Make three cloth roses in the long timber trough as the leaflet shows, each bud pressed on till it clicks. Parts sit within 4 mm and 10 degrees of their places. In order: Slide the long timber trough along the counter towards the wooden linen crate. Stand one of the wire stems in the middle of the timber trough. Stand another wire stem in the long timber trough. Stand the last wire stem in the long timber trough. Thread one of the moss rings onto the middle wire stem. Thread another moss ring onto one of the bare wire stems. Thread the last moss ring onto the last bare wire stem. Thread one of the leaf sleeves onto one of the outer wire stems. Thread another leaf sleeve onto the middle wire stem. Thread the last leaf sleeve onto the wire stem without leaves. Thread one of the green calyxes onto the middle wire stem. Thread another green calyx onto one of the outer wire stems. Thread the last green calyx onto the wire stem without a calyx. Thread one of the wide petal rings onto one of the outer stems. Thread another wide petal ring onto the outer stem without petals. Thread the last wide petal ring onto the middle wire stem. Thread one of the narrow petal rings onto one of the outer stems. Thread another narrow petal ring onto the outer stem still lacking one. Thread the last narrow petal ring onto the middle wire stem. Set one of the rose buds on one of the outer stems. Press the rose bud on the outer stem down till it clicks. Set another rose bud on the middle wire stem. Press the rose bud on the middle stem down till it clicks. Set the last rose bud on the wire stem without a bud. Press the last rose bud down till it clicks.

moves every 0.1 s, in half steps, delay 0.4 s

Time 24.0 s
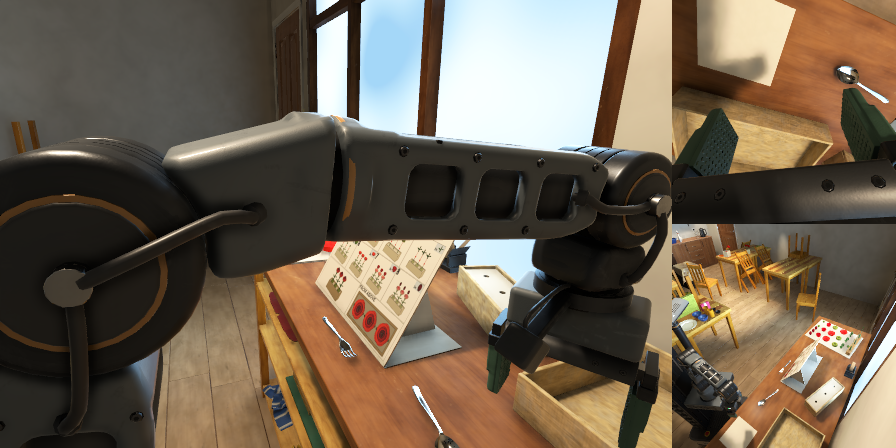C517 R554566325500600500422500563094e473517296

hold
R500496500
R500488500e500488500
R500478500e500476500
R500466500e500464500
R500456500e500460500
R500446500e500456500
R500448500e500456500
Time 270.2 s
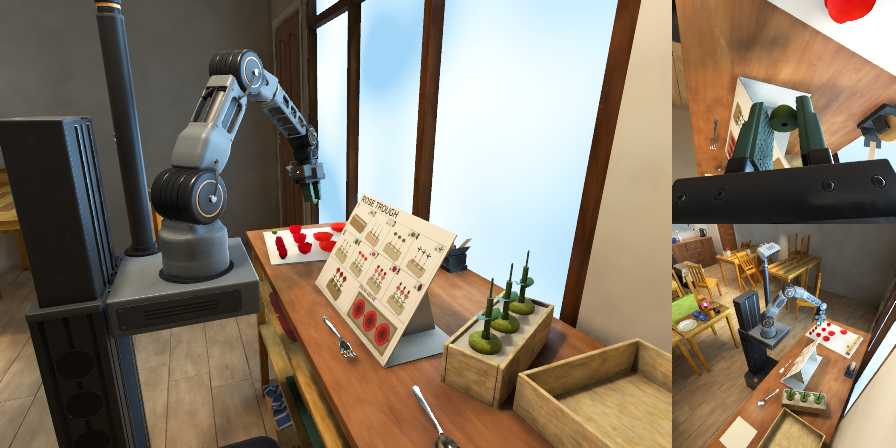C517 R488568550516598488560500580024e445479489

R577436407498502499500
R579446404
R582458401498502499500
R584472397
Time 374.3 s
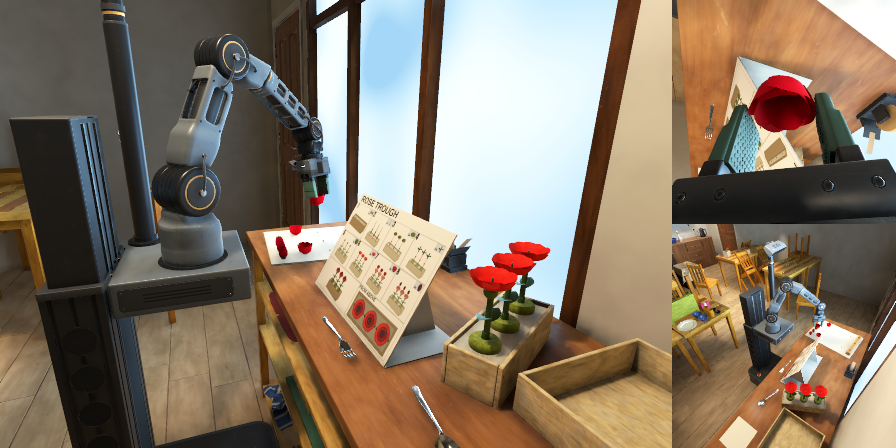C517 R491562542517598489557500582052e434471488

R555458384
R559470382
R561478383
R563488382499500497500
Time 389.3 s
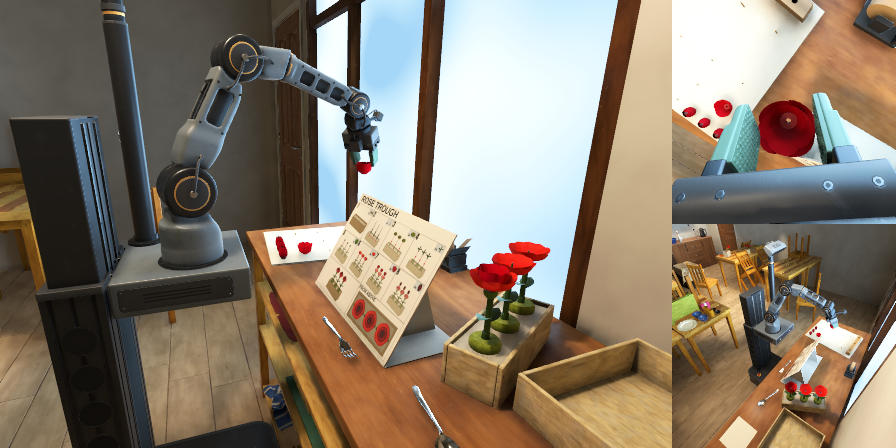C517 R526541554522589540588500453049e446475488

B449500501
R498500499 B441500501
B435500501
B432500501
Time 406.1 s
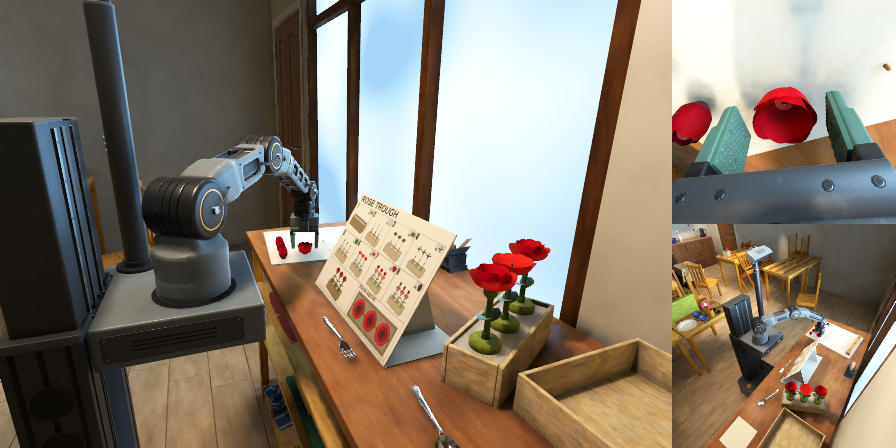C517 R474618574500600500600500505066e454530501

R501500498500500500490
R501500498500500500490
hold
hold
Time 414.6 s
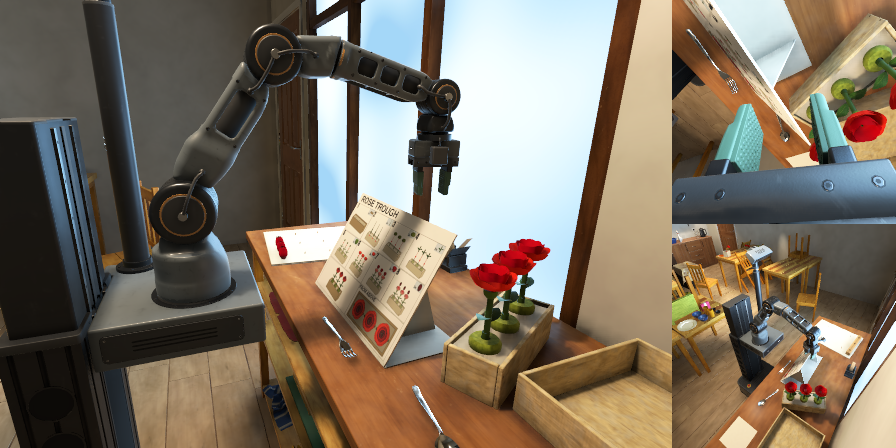C517 R549545466500600500600500508045e469477440

R405512600501496503500
R405522600
R407534596500498500500
R410544594500498500500
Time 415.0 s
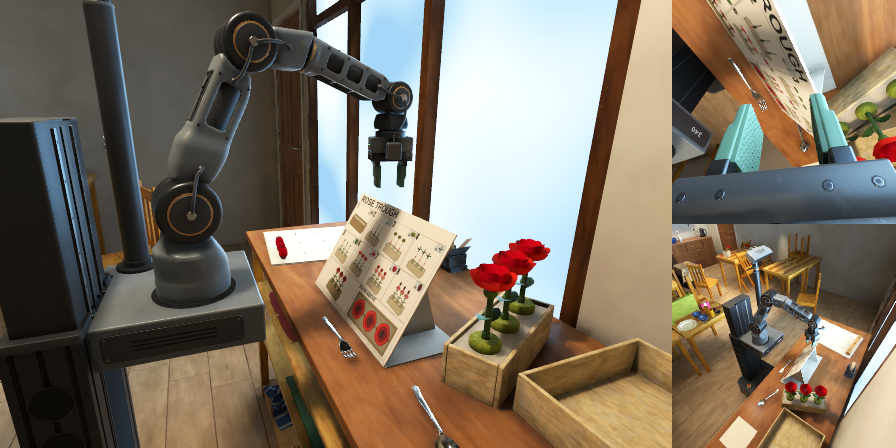C517 R529546486501600500600499510045e458473443

R414556591
R416566587502498501500
R419576585501496503500
R422582584
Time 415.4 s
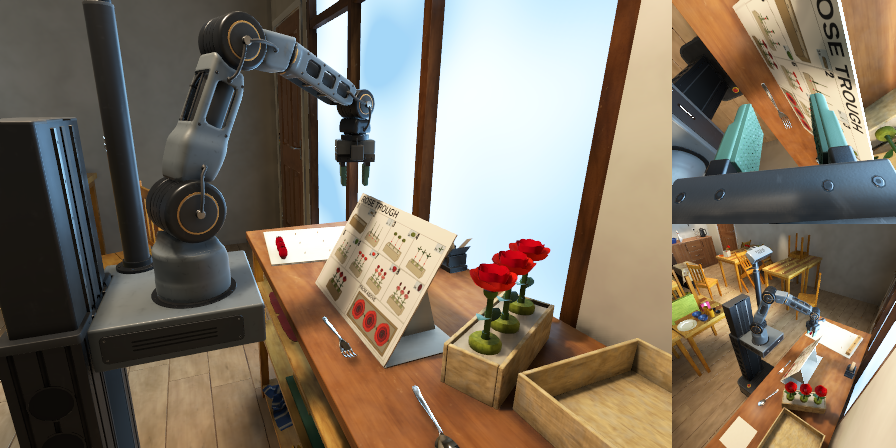C517 R512550504500600500599500512045e454473447

R426586581502498501500
R424586580
R424586580500498500500
R424588580500496500500
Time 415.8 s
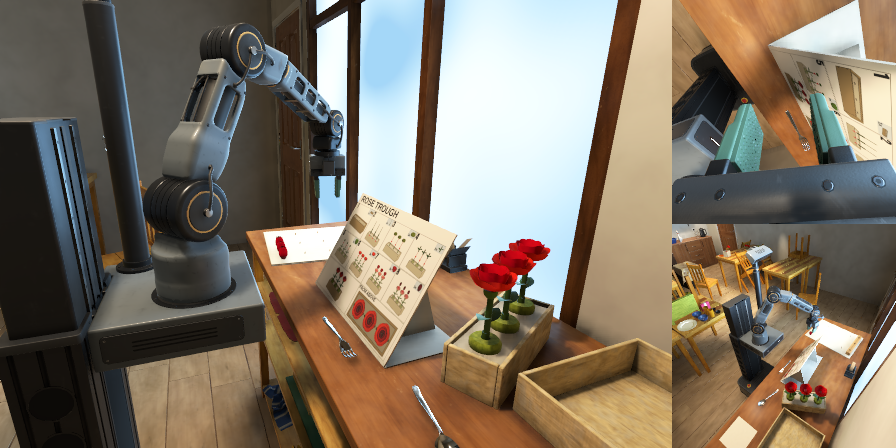C517 R492565524500600499599500514045e452478461

R426588581
R427586578502498501500
R434582570502498501500
R445576560
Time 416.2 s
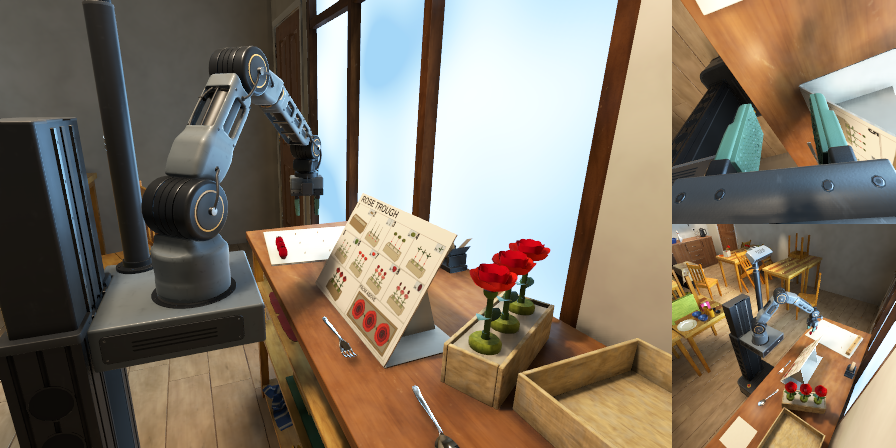C517 R476582541500600499599500515045e450487476

R461562543
R476548526
R489528512
hold
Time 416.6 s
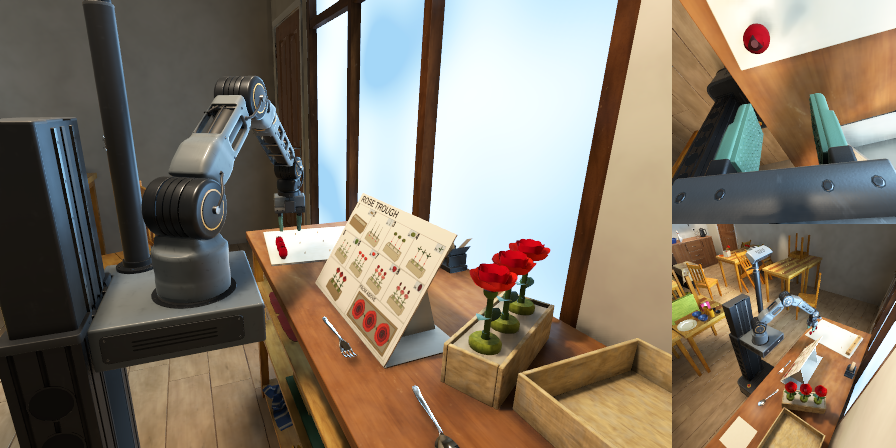C517 R463598554500600499599500517045e447498487

hold
hold
R500514504
R498528508
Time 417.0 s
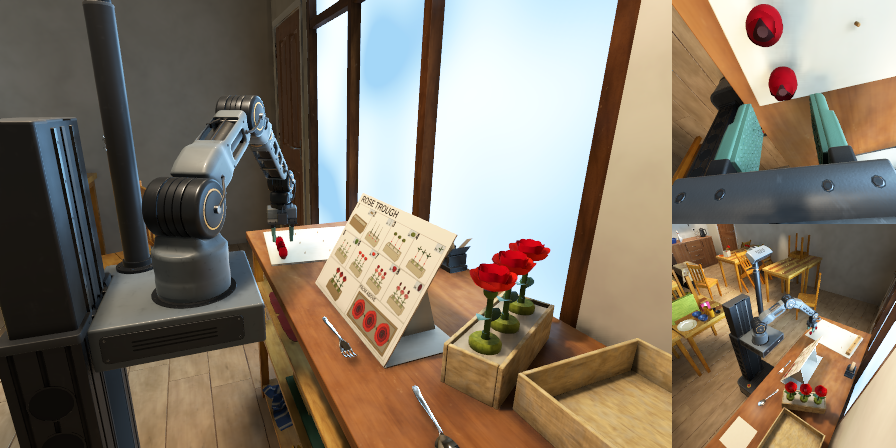C517 R457608560500600500599500517045e445506493

R498536508
R500534504
R499532502
R500528500
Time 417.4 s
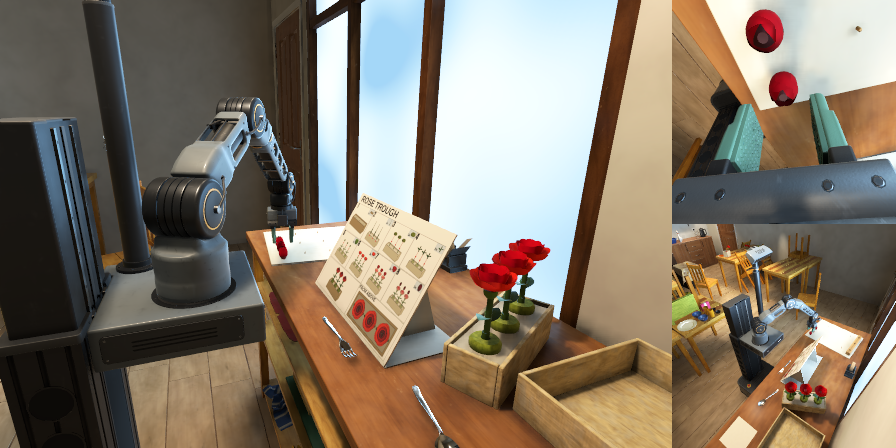C517 R457610561500600500599500517045e445507494

R500516500
hold
hold
R500500500500498500460
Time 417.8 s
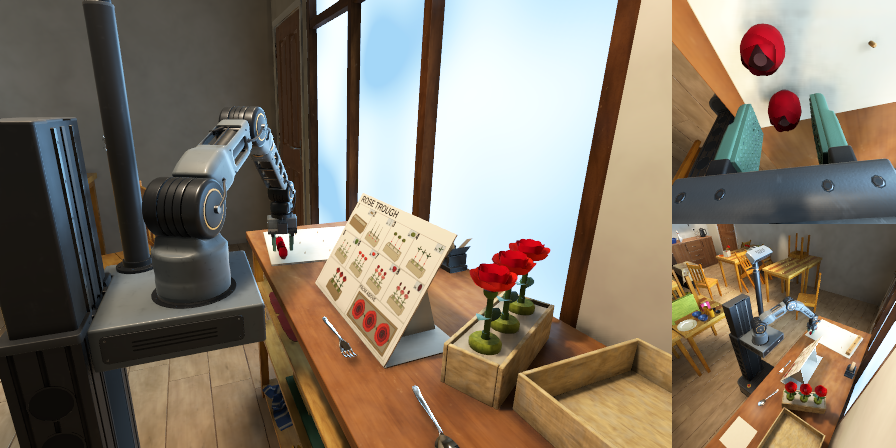C517 R457617562500600500599500517045e445513497

R500500500500498500460
R500500500500500500460
hold
hold
R500500500500500500463
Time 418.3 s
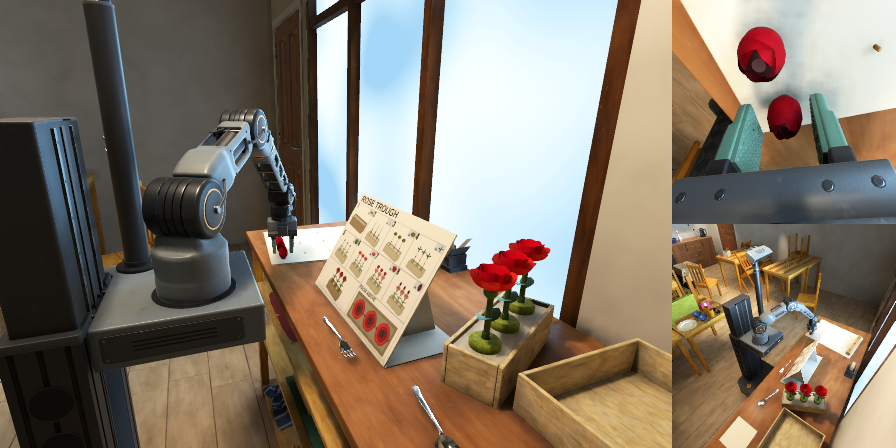C517 R457618562500600500598500518045e446514497

hold
hold
hold
hold
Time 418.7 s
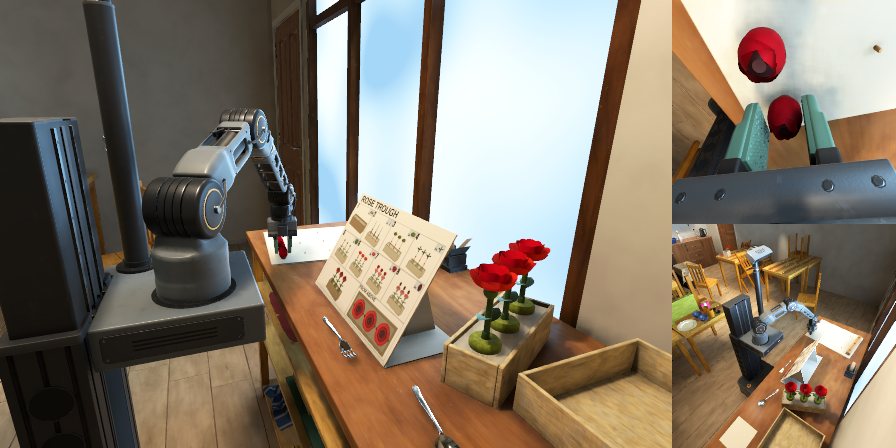C517 R457618562500600500598500518029e445514497

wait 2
R500476500
R503452495
R514440476
R529444452
R546444427
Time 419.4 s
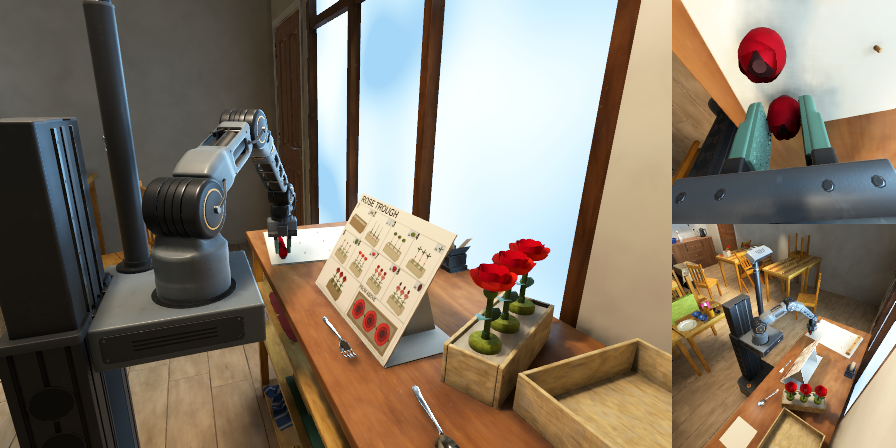C517 R457617562500600500598500518028e445513497

R558444406
R566446395
R568448391
R568450391
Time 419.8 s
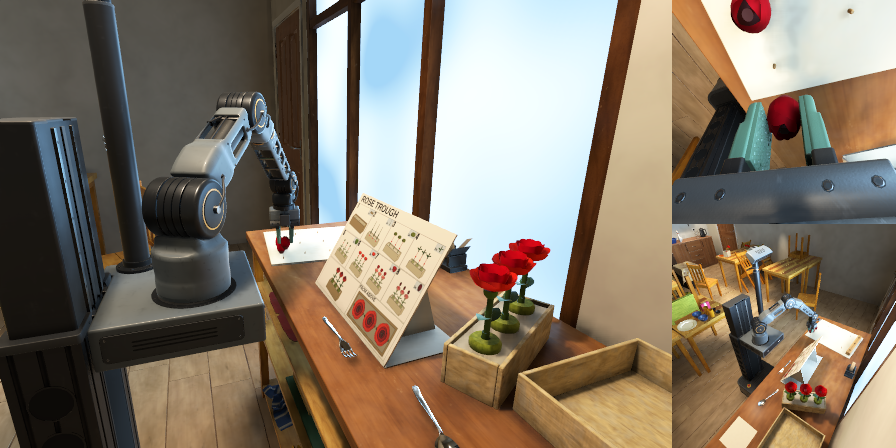C517 R462605553500600500598500518028e447500489

R566450390
R568450391
R568450391
R568450391
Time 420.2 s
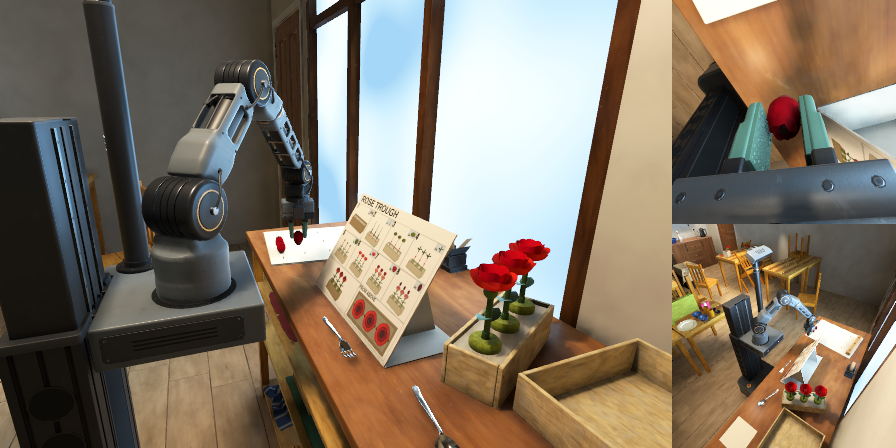C517 R476593531500600501598500518028e452485473

R568450391
R567450393
R569450394
R569450394
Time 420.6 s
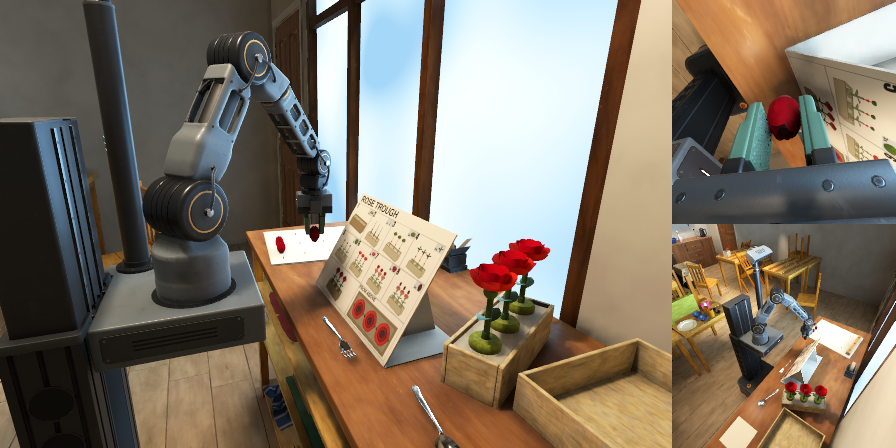C517 R491583509500600500598500518028e454476456

R570450392
R570448392
R570448392
R570450392
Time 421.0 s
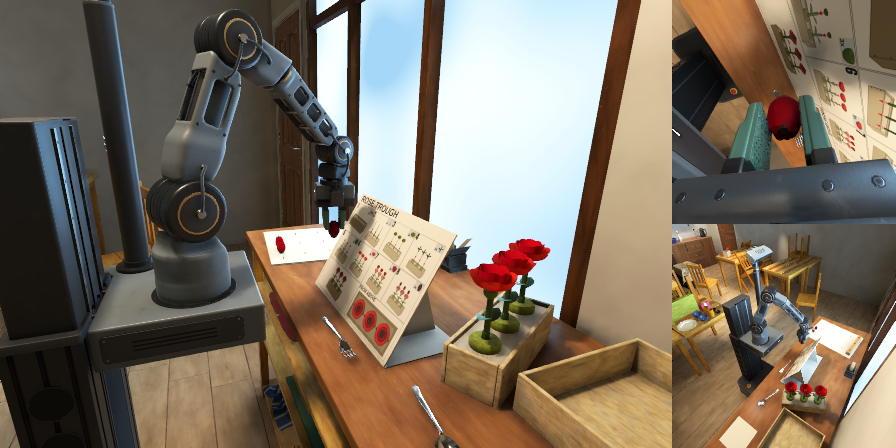C517 R505572487500600500598500518028e452471443

R570450392
R572448393
R572450393500500500500
R574454394
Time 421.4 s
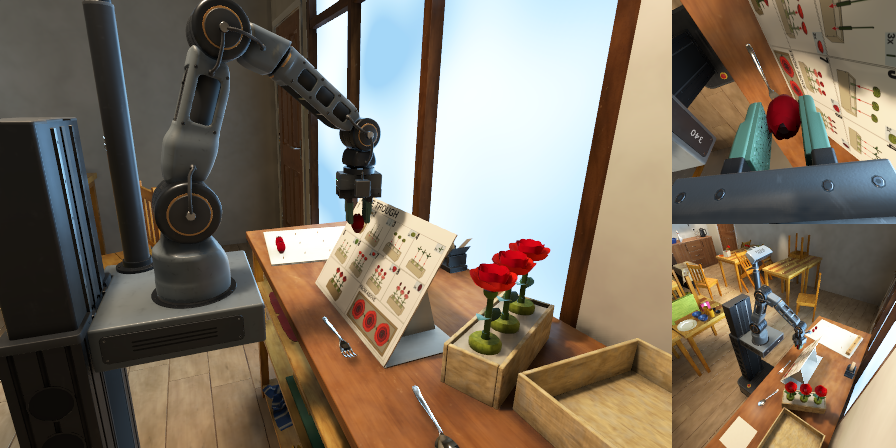C517 R519562464500600500598500518028e451470434

R579460392
R589472395
R595486400
R601508410
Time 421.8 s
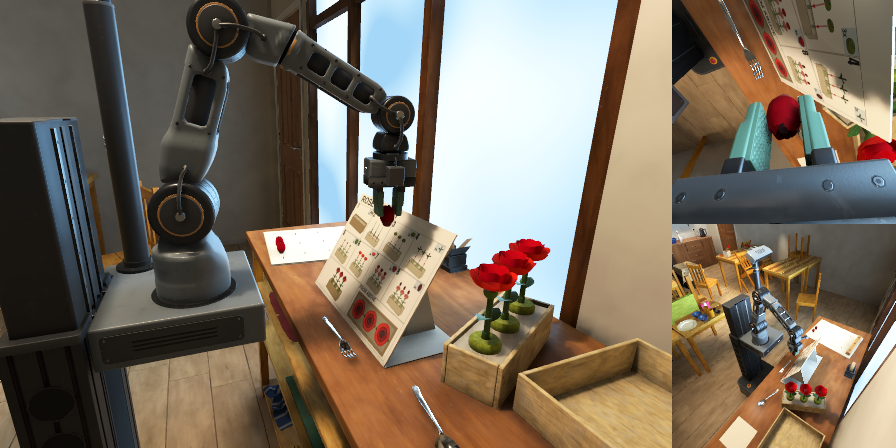C517 R534551442499600501598500517028e455470430

R603528420
R598542435
R586548449
R564546465
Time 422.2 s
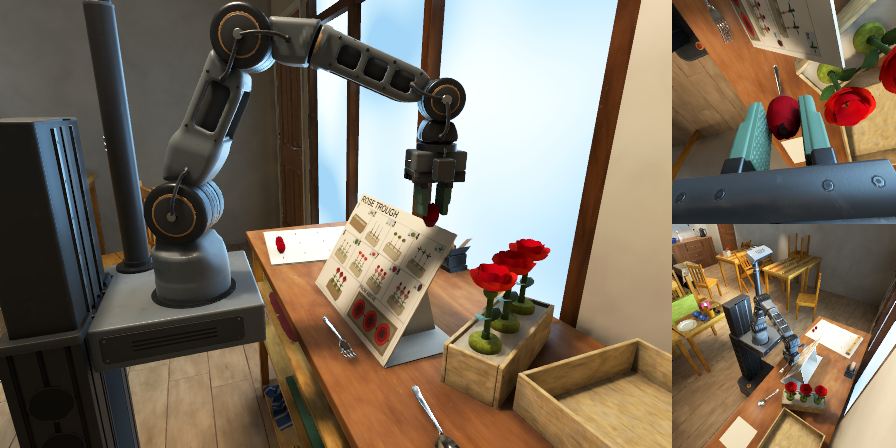C517 R552548421499600501598501517028e470477425

R543540477499500497500
R521524488
hold
hold
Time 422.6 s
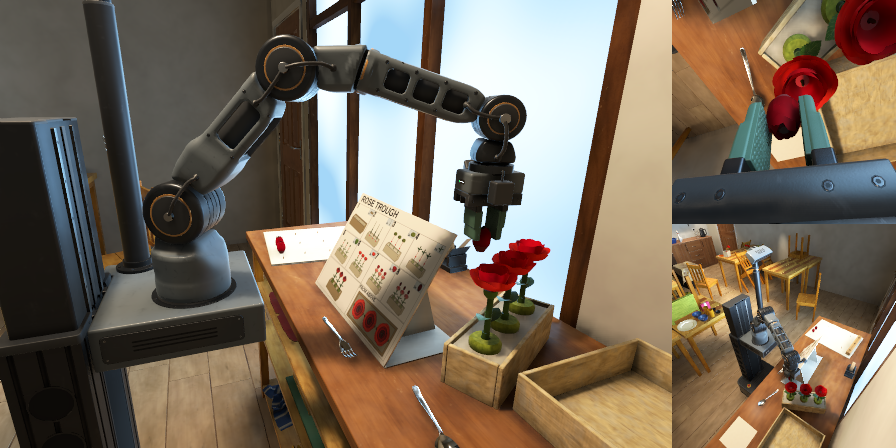C517 R569557410499600500598501517028e487489420

hold
R502502501
R502506501
R502510501
R502512501
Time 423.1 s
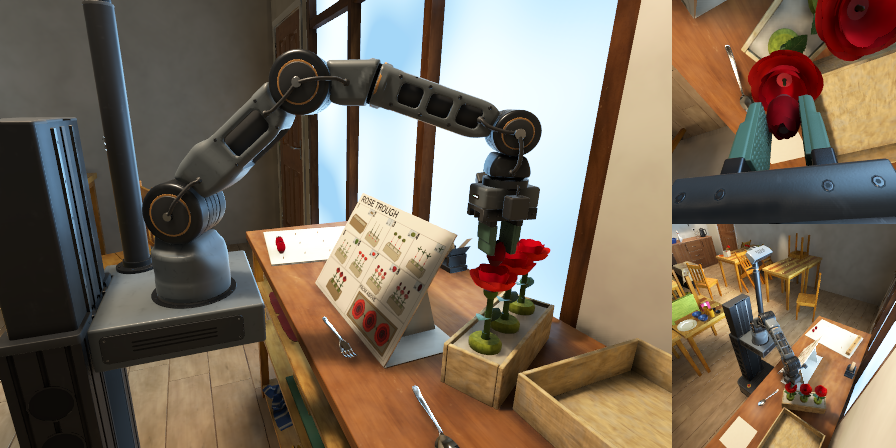C517 R572560409500600500598500517028e489492419

R500512500
R499512502
R500510500
R500510500
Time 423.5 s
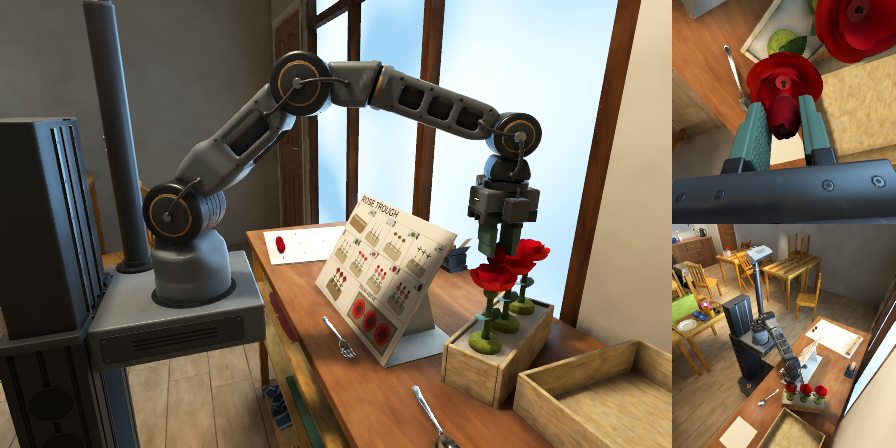C517 R572562409500600500598500517028e490492419

R500510500
R500510500
R500510500
R500512500
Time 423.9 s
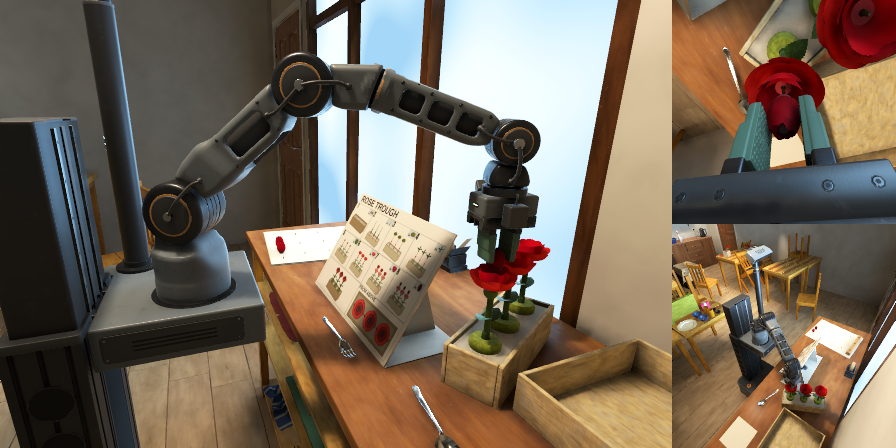C517 R572564409500600500598500517028e490493419

R500512500
R500510500
R500508500
hold
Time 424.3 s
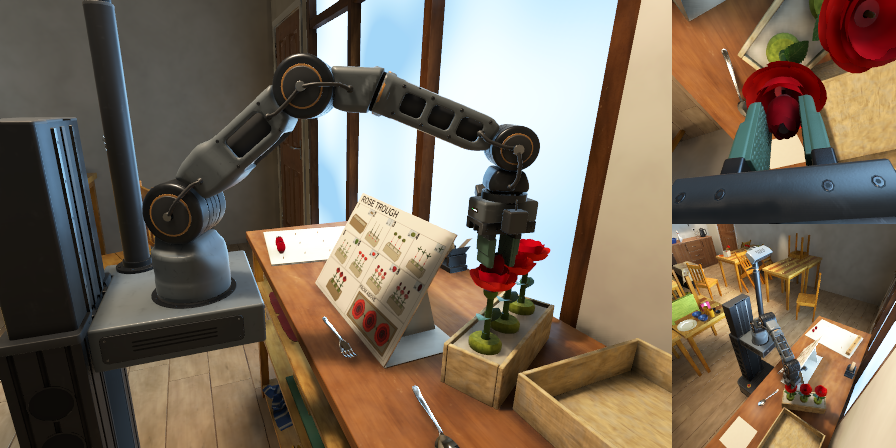C517 R572567409500600500598500517028e491493419

hold
hold
R500500500500500500510
hold
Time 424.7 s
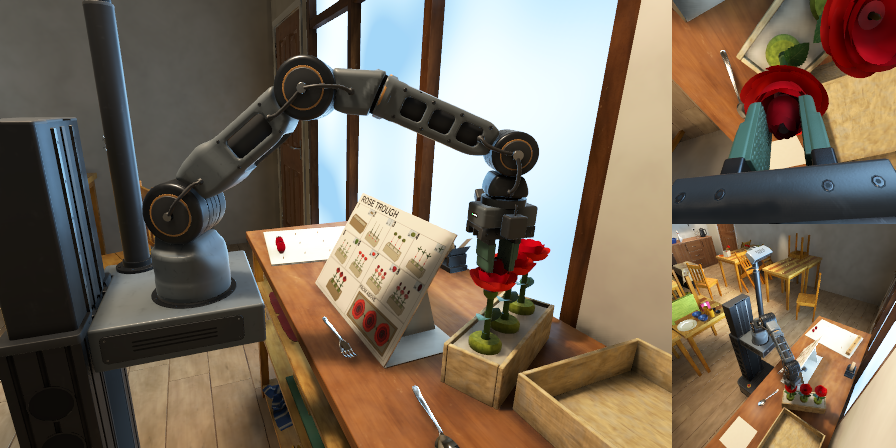C517 R572568409500600500598500517028e491494419

hold
hold
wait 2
R500494500
R500482500
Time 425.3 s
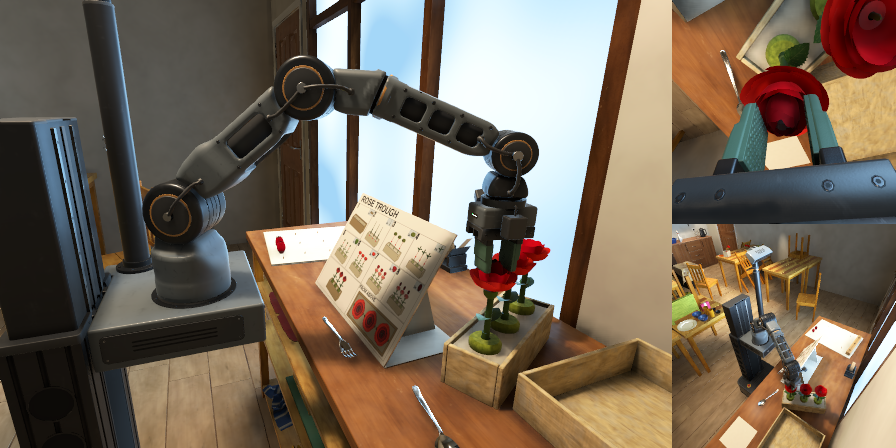C517 R572568409500600500598500517038e491494419

R500472500
R500472500
R501480498
hold
hold
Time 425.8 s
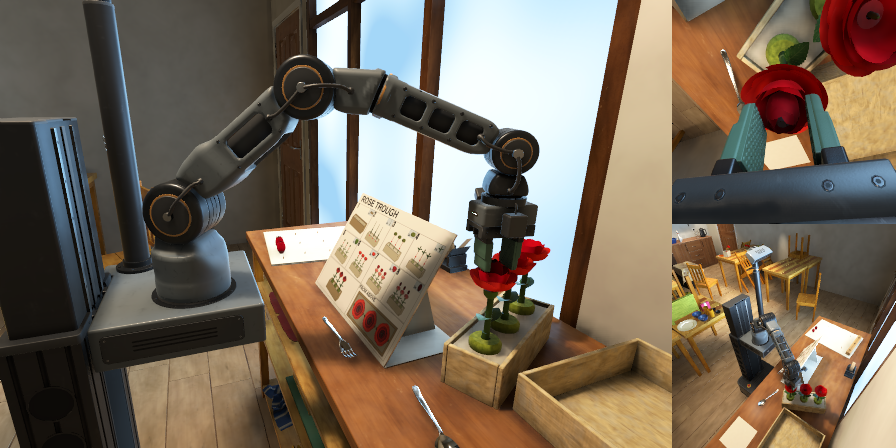C517 R572566409500600500598500517038e490493419

R500500500
R500500500500500500462
hold
hold
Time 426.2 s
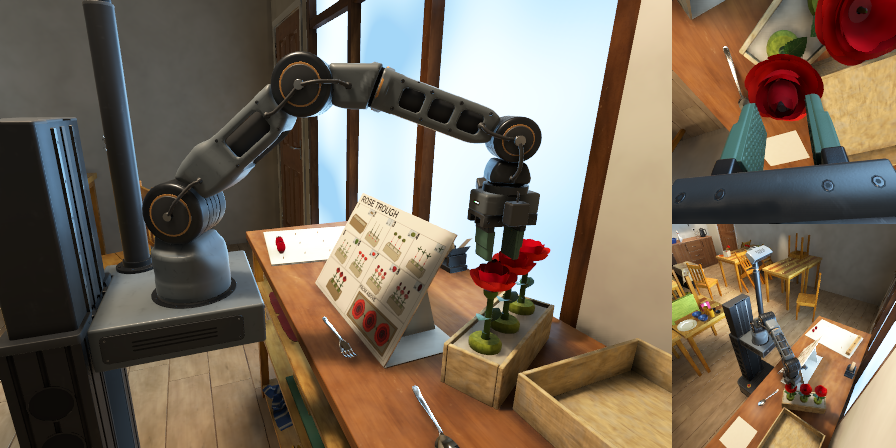C517 R572563409500600500598500517038e490493419

hold
hold
hold
hold
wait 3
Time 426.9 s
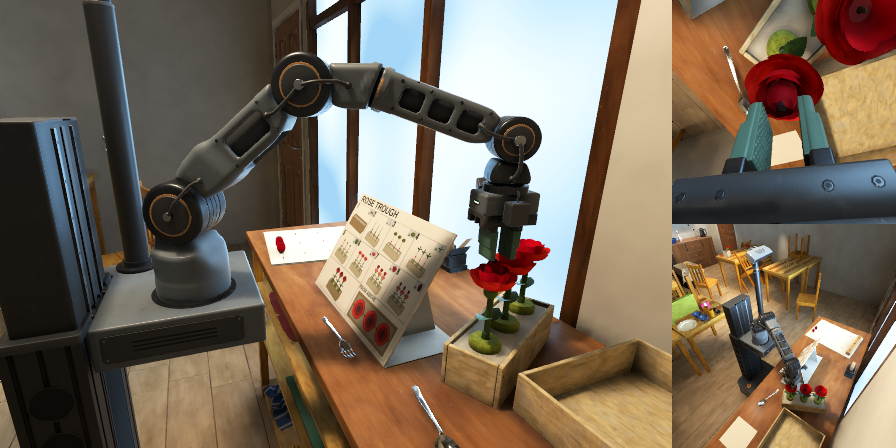C517 R572563409500600500598500517017e490493419

R500504500
R500512500
R500516500
R500516500
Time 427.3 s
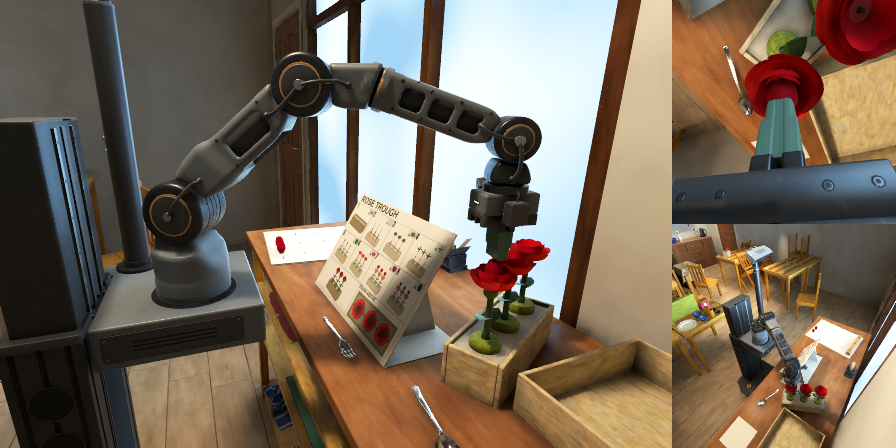C517 R572563409500600500598500517000e490493419

R500514500
R500520500
R500522500
hold
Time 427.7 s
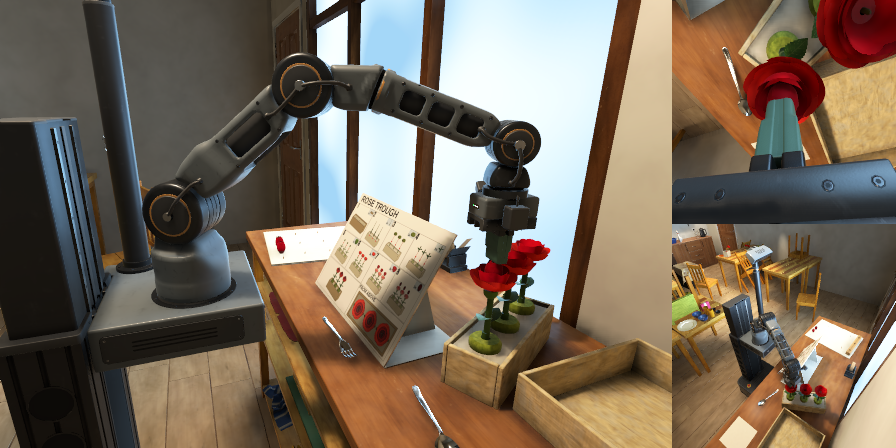C517 R572565409500600500598500517000e490493419

hold
hold
R499496502
R496474504
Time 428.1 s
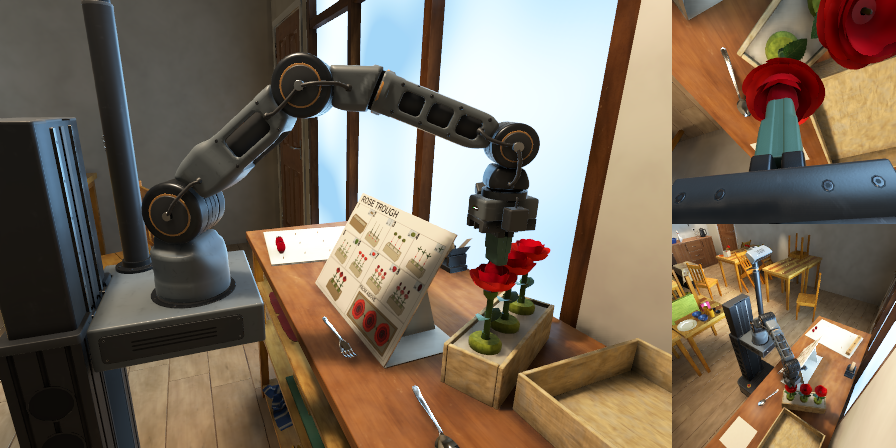C517 R572565409501600500598499517000e490493419

R480454521
R457448541500500500540
R434454565500500500540
R419460580500500500540
R409464591500500500540
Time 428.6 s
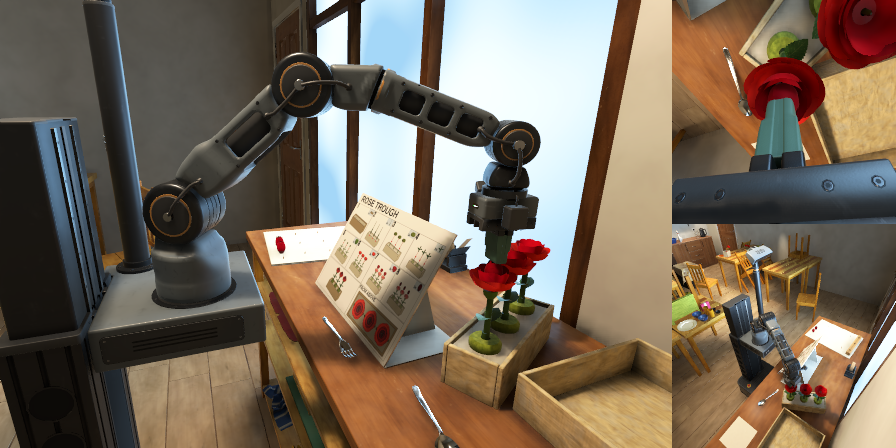C517 R572562409500600500598500517000e488491420

R406468594500500500538
R408474595
R407480596501500503500
R409488600
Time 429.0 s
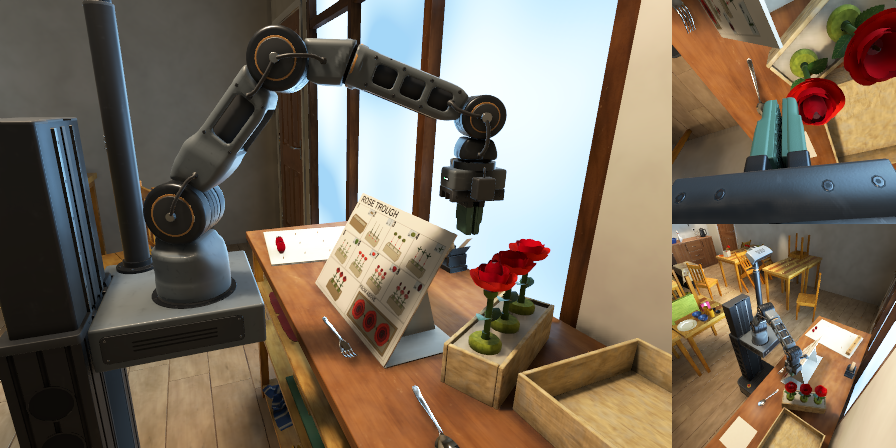C517 R558552424501600500598499517012e472478426

R413498602
R417510604
R420522605
R425532605
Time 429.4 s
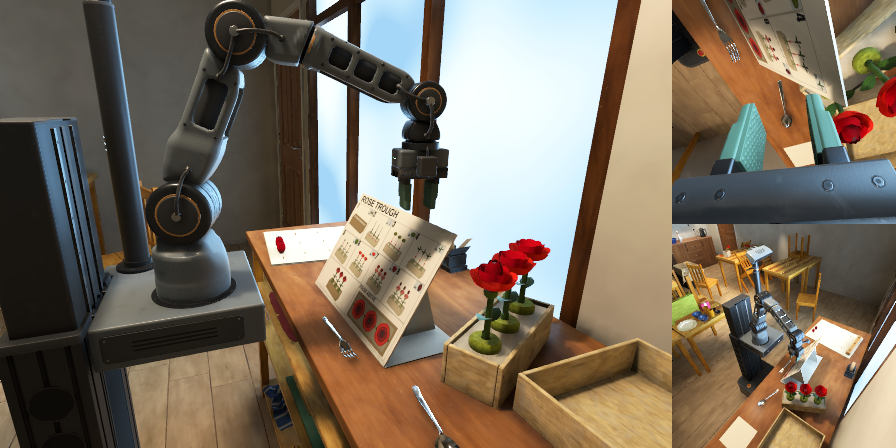C517 R538547443501600500598499518046e456471431

R429542605
R432548605
R434552605
R435554606
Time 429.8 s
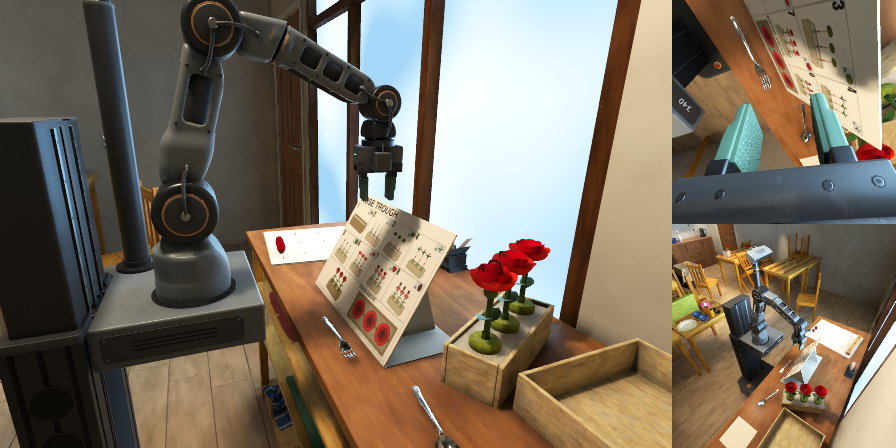C517 R521550465501600500598500518045e448469434

R437554607
R437552607
R435552606
R435554606
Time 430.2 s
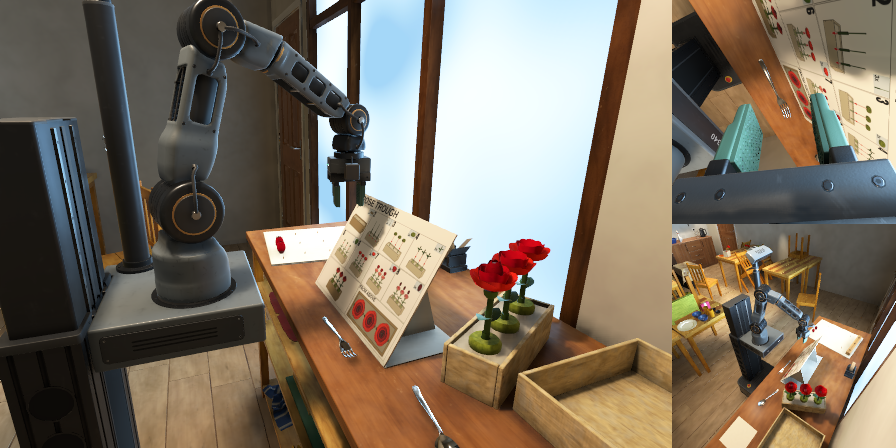C517 R507560487500600500598500518045e449470441

R437554607
R436554609
R436554609
R437554607
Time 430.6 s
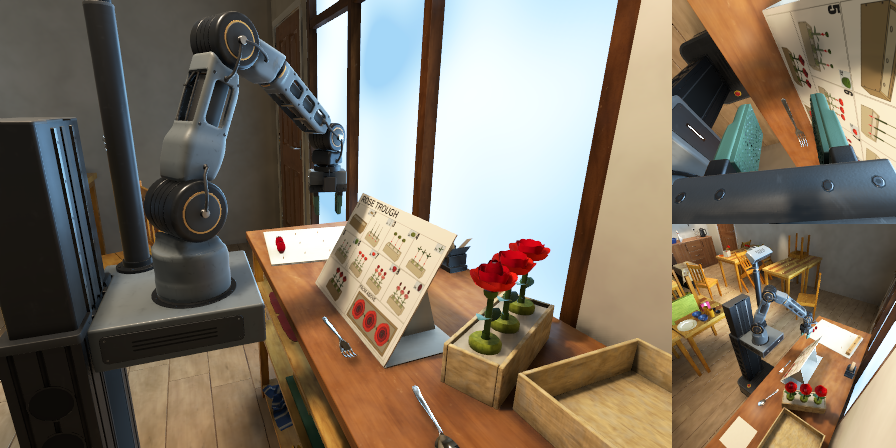C517 R493571509500600500598500518045e451474454

R437554607
R434554608
R434554608
R436556609
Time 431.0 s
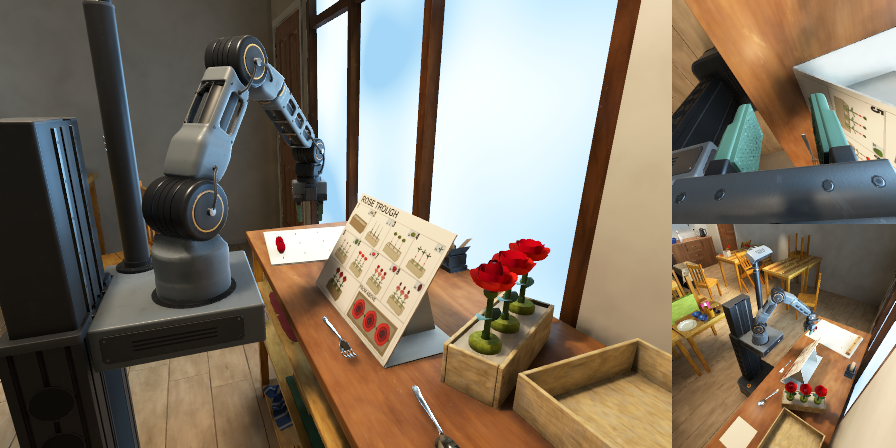C517 R480582531500600500598500518045e451483470

R438556605
R443554596
R450550582
R466546559
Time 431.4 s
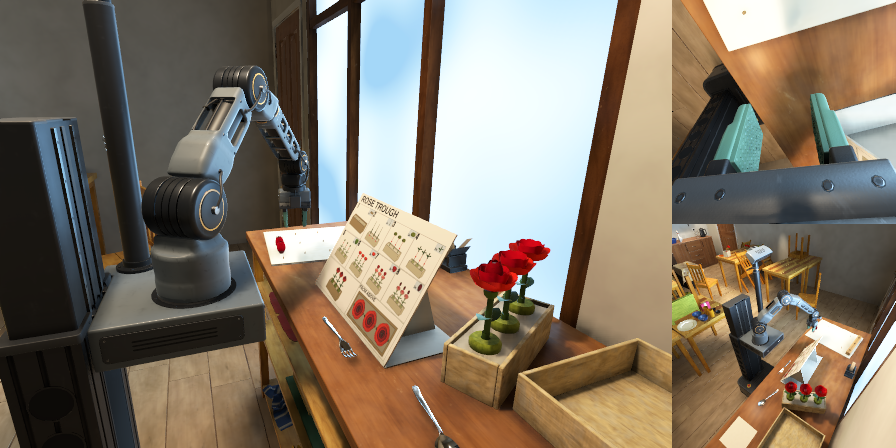C517 R466593553500600500598500518045e448497487

R479540537
R491524518
R496508507500500500500
hold
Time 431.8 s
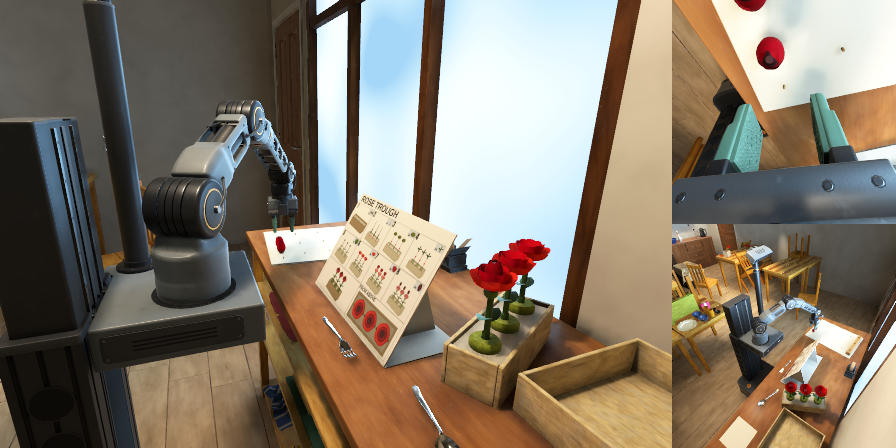C517 R455604571500600500598500518045e443514498

hold
R502514501
R504526502
R504534502
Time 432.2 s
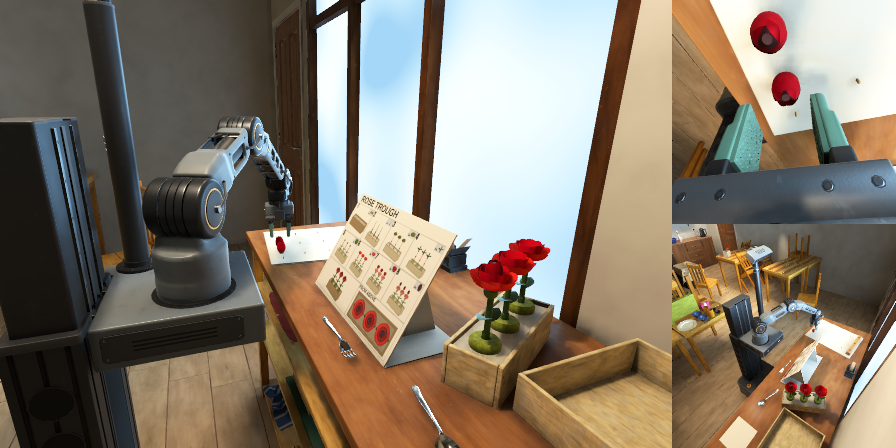C517 R453608574500600500598500518045e443518500

R502534501
R500532500
R500528500
R500516500
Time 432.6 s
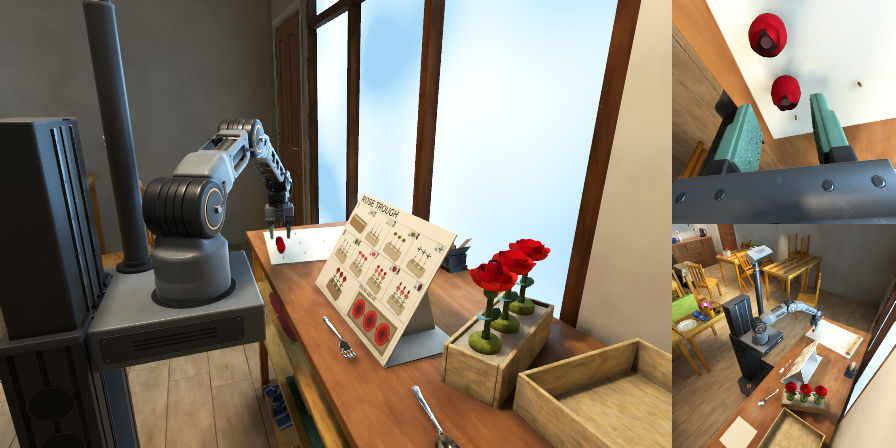C517 R453612575500600500598500518045e443521501

hold
hold
R500500500500500500460
R500500500500500500460
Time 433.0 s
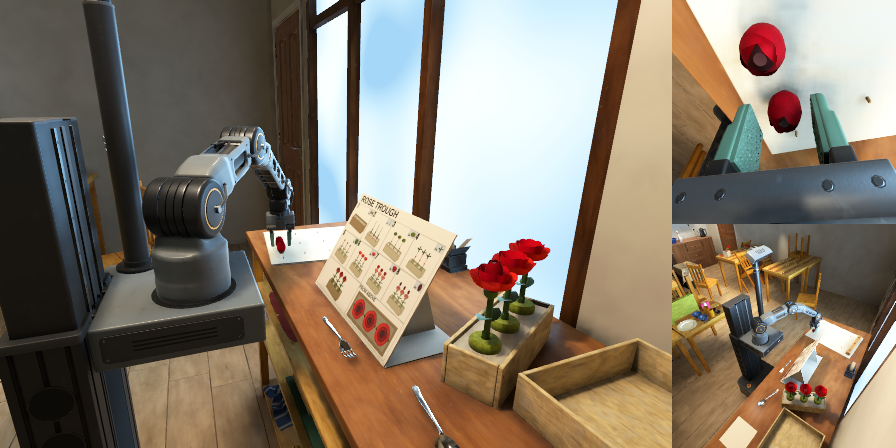C517 R453618575500600500598500518045e443525502

R500500500500500500460
R500500500500500500460
R500500500500500500465
hold
hold
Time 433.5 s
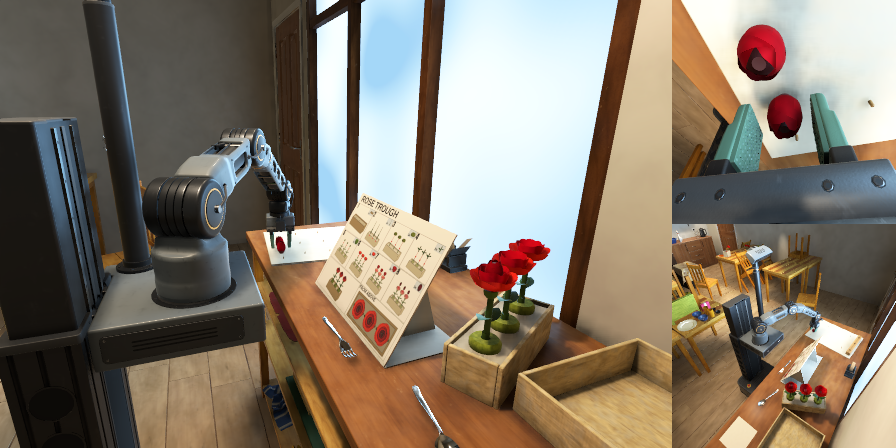C517 R453618575500600500598500518039e443525502

hold
R501476498
R503452495
R516436481
R531438460
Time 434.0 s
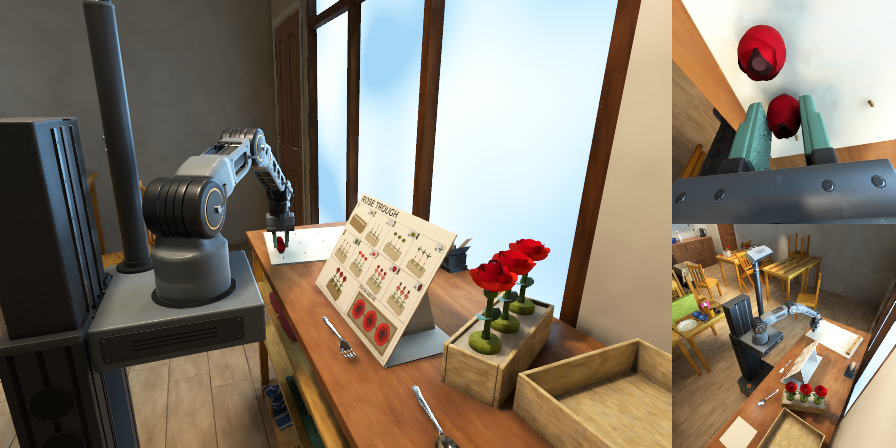C517 R453618575500600500598500518028e443525502

R550434436
R563432415
R572432406
R574434403
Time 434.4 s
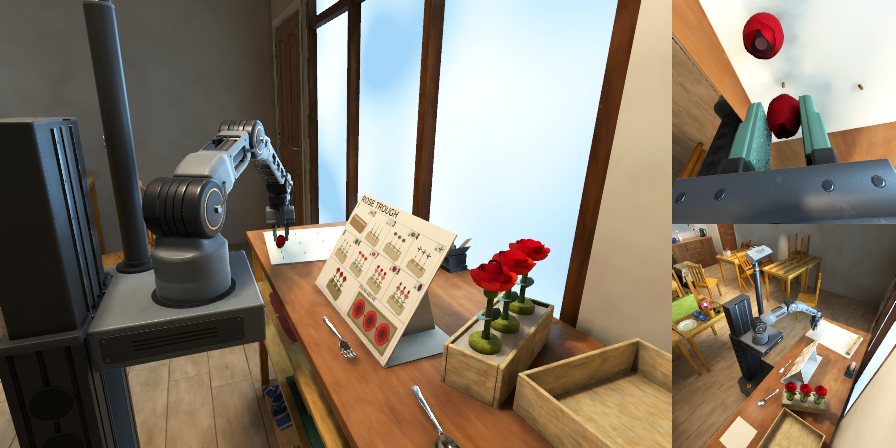C517 R455609572500600500598500518028e445514498

R574434403
R574434403
R575436404
R575436404
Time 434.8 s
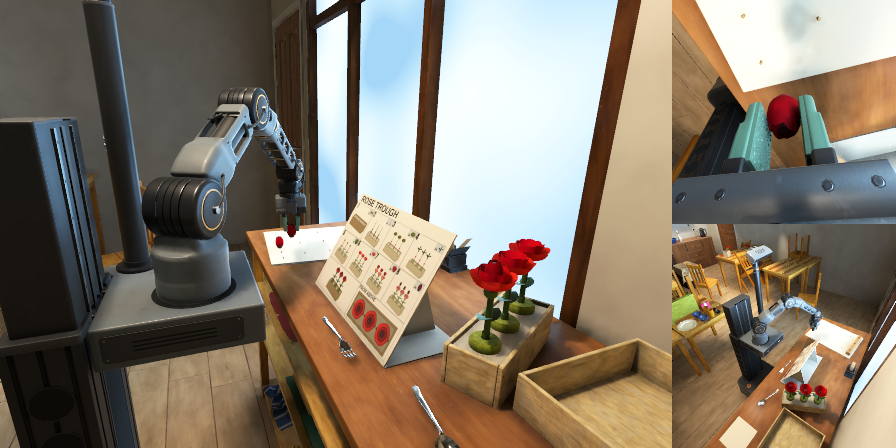C517 R469595555500600501598500518028e450495484

R574436405
R574434405
R574436405
R575436404
